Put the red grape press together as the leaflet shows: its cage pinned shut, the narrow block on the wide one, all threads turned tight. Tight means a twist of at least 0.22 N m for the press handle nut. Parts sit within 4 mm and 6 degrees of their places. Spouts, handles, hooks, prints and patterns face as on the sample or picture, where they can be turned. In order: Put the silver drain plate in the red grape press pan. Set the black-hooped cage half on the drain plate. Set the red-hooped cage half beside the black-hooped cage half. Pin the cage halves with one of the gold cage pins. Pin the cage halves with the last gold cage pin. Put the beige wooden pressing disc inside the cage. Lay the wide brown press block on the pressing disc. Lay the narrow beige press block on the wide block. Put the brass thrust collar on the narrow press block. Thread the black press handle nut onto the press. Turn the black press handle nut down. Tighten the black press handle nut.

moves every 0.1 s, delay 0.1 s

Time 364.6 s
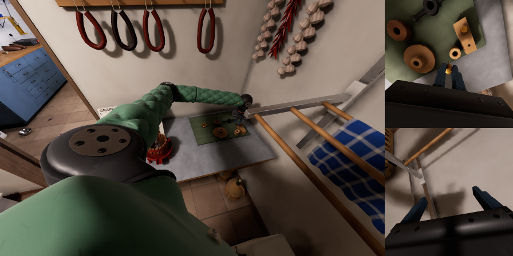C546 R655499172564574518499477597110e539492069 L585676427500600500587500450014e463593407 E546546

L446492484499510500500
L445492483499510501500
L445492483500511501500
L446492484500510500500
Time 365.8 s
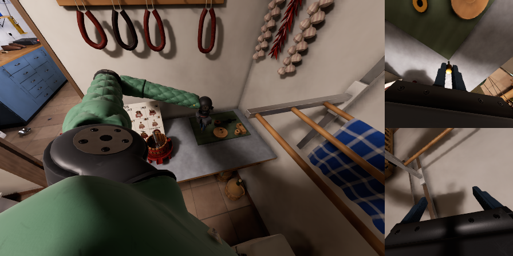C546 R656499173565574518499477597110e541491070 L513667407500600500555500416014e393570393 E546546

L446492484500510501500
L447492483500510500500
L447491483500510500500
L445492483500510500500
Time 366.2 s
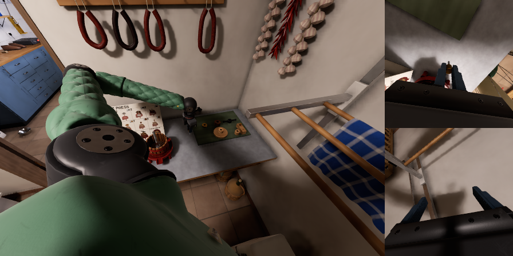C546 R656498173565574518499477597110e542491070 L491664400500600501542501409014e374559381 E546546

L447492483500510501500
L449492483499510501500
L457492486499508500500e471476468
L467494490500506500500e478482474
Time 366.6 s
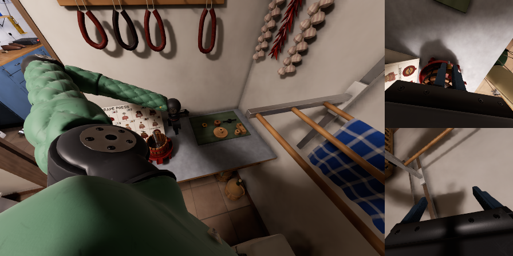C546 R656499173565574518499477597110e542491070 L472662395500600500530501404014e363549371 E546546

L478496492500504500500e486489482
L489498495
hold
hold
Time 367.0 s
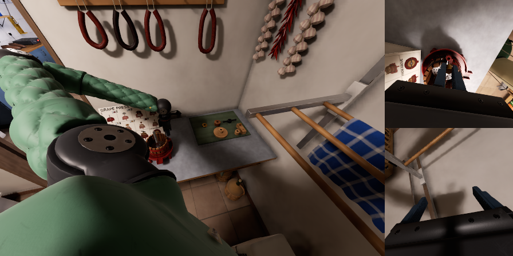C546 R656498173565574518499477597110e543490071 L462660392500600500523500403014e357544363 E546546

hold
hold
hold
L501498498
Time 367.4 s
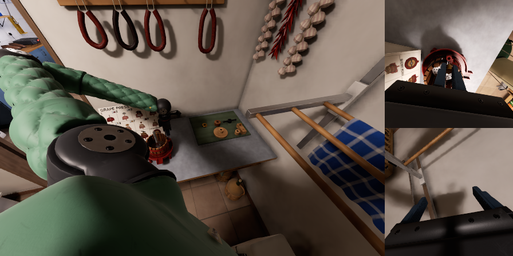C546 R656499173565574518499477597110e543490071 L462660392500600500524500403014e357544363 E546546

L502498497
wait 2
L500498499
hold
L500500499
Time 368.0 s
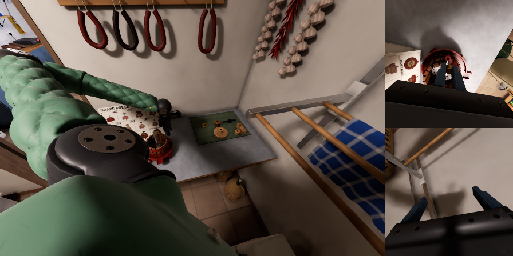C546 R656498173565574518499477597110e543490071 L462660392500600500524500403014e357544363 E546546

L500505500
L500508500
L500508500
L500506499
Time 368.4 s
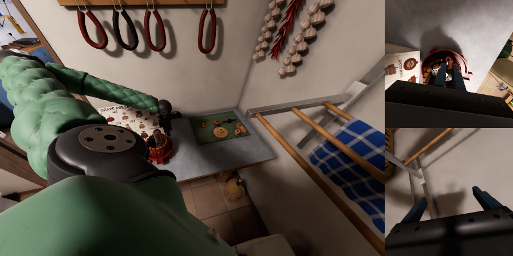C546 R656498173565574518499477597110e543490071 L462663392500600500524500403014e358545364 E546546

L500506499501501500500
L501506498
L501506498
L500507499
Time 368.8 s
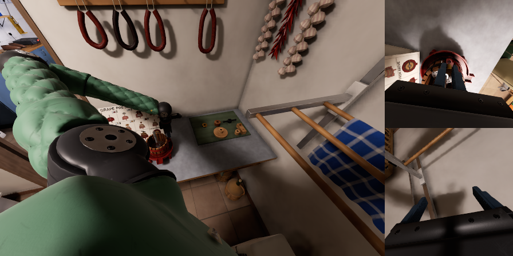C546 R656499173565574518499477597110e543490071 L462666392500600501523501403014e359546365 E546546

L499509499
L499511499
L500510499
L500508499
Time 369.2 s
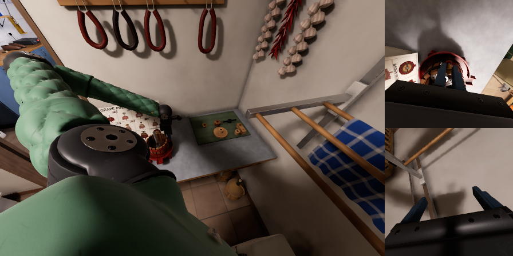C546 R656498173565574518499477597110e543490071 L462671392500600500523500403014e361547368 E546546

L500504498
hold
hold
hold
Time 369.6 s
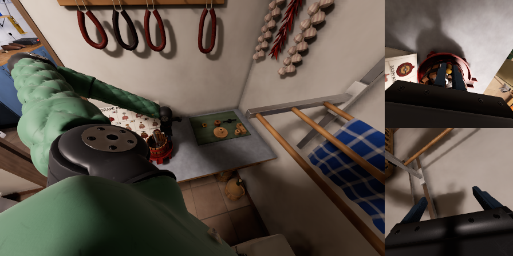C546 R656499173565574518499477597110e542490071 L462673392500600501523501403014e361548368 E546546

L500498499500500500516
hold
hold
hold
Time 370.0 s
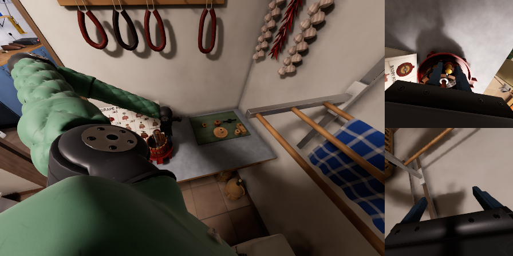C546 R656498173565574518499477597110e543490071 L462673392500600500523500403030e361548368 E546546

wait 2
L501489499
L502479500500500500510
L510477502500498500500
L520483506500497500500
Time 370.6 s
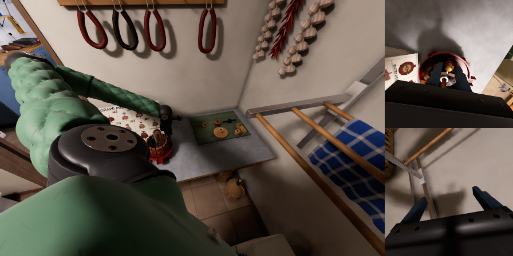C546 R656498173565574518499477597110e543490070 L462669392500600500523500403030e360546367 E546546

L533492512500496500500
L542500516500494500500
L550504518500493500500
L551505518500493500500
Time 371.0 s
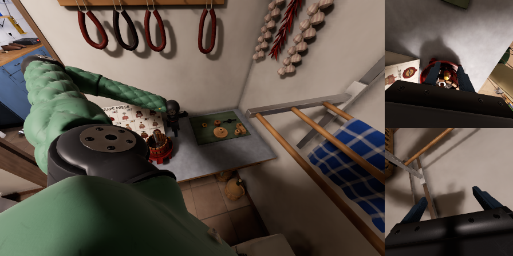C546 R656498173565574518499477597110e543490071 L475665398500600500529500404040e367553375 E546546

L552504518500493500500
L552503518501492500500e542525531
L551503518501493500500
L550503518501493500500
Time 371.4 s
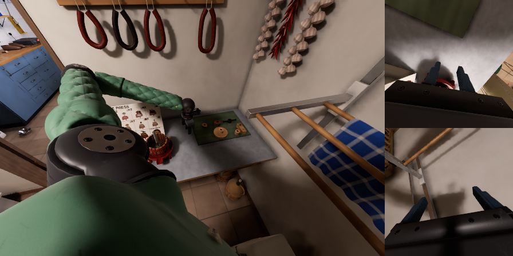C546 R656499173565574518499477597110e542491070 L499668406499600500541500409040e387566390 E546546

L551504518500493499500
L552504519500493499500
L552504519501493500500
L551504518501493500500
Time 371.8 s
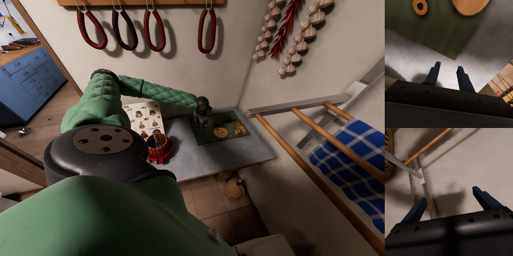C546 R656499173565574518499477597110e541491070 L518670414500600500549500413040e401574397 E546546

L552503518501492500500e550517517
L551503518500492500500e551515515
L551503518500493500500e552515513
L550503519501493499500e550516510
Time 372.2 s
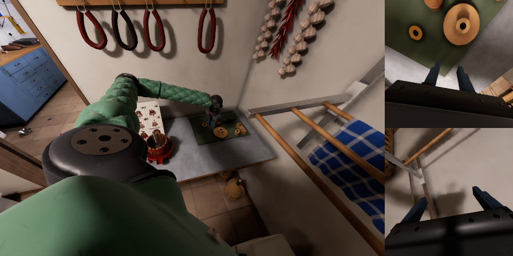C546 R656499172565574518500477597110e541491070 L540673421499600500558500419040e421581404 E546546

L552504519501493499500e553514509
L550504518501493500500
L551504518501493500500
L550504519501493500500
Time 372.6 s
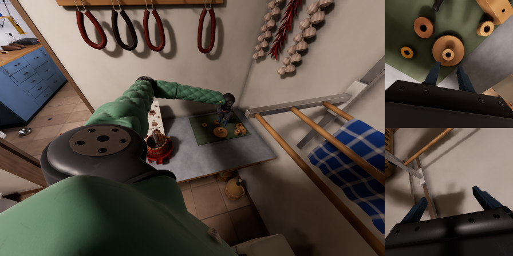C546 R655499172565574518500477597110e540491070 L564675430499600500567500426040e447588408 E546546

L551504519500493499500
L550504518500493499500
L549504518501493500500
L548504518501493500500
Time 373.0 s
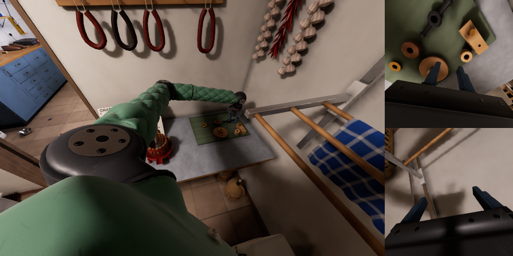C546 R655499172564574518500477597110e540491069 L586678438500600499574500433040e470592407 E546546

L542505516501494499500
L531508513501495499500
L518512508
L506514503501499500500
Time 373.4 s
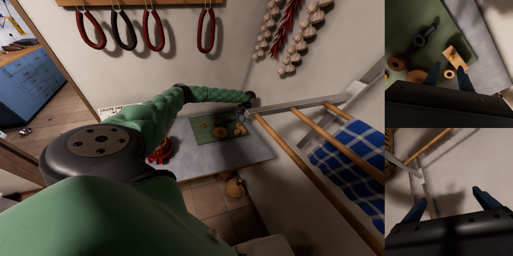C546 R655499172564574518500477597110e539491069 L601681444500600499580500439040e484595404 E546546

L500510501
hold
hold
hold
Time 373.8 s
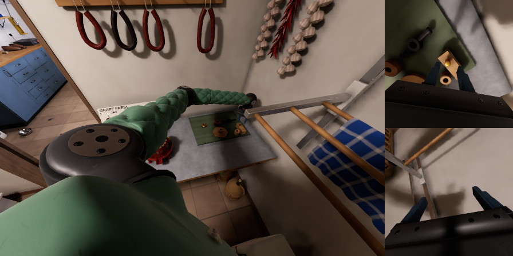C546 R655499172564574518499477597110e539492069 L603685445500600500580500440040e488597402 E546546

hold
hold
L498499501
L496499501
